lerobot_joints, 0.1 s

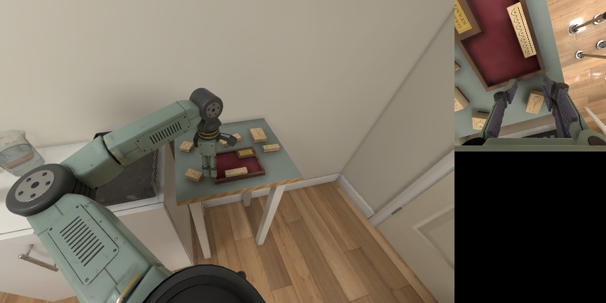R joints -44 92 80 115 84 98 43, 657 -99 65, 0 0 -100, -91 41 0, 49. Torso joints 618. Camera 234 -24 551, 68 -21 -70, -30 -95 0
{"j1.pos": -44.5, "j2.pos": 92.0, "j3.pos": 80.0, "j4.pos": 114.9, "j5.pos": 84.0, "j6.pos": 98.0, "j7.pos": 43.0, "grip.pos": 41, "t1.pos": 617.9}

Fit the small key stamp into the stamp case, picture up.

{"j1.pos": -49.1, "j2.pos": 93.6, "j3.pos": 80.7, "j4.pos": 114.1, "j5.pos": 83.1, "j6.pos": 96.7, "j7.pos": 56.8, "grip.pos": 41, "t1.pos": 616.3}
